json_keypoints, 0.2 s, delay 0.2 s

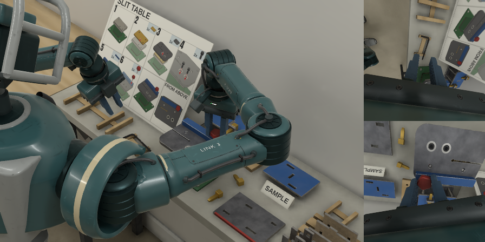R 516 -186 135, 0 0 -100, -8 100 0, 28. L 451 90 153, 31 -10 -94, 89 -31 33, 22. Base. Camera -498 -694 1070, 67 40 -62, 52 -86 0
{"right": {"points": [516.1, -185.5, 255.4, 517.7, -209.4, 135.4, 513.8, -161.6, 135.4]}, "left": {"points": [414.1, 102.5, 265.9, 470.3, 83.5, 159.5, 432.5, 96.6, 145.6]}, "base": [0.0, 0.0, 0.000]}

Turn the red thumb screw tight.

{"right": {"points": [515.1, -184.0, 255.3, 501.2, -197.1, 135.2, 531.2, -171.0, 135.5]}, "left": {"points": [414.2, 102.8, 265.9, 470.4, 83.7, 159.5, 432.5, 96.8, 145.6]}, "base": [-0.1, 0.1, 0.000]}
